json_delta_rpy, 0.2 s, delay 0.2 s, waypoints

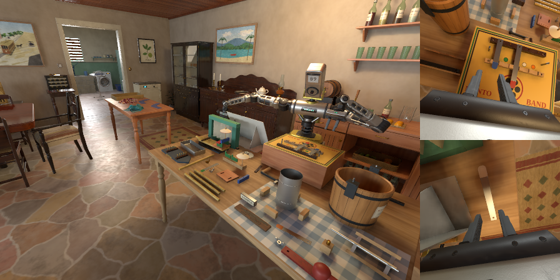R 197 -745 112, 0 0 -100, -26 -97 0, 37. L 420 187 320, 53 -11 -84, -21 -98 0, 35. Base. Camera 1873 211 729, -76 -52 -39, -57 82 2

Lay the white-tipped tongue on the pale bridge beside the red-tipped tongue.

{"right": {"position": {"x": 0.0, "y": 0.0, "z": -10.0}, "rotation": {"roll": -0.1, "pitch": 0.0, "yaw": 0.0}}, "left": {"position": {"x": 0.9, "y": -0.1, "z": -1.0}, "rotation": {"roll": -0.1, "pitch": 0.0, "yaw": 0.6}}, "base": {"forward": -0.6, "left": -0.1, "turn_left": 0.0}}
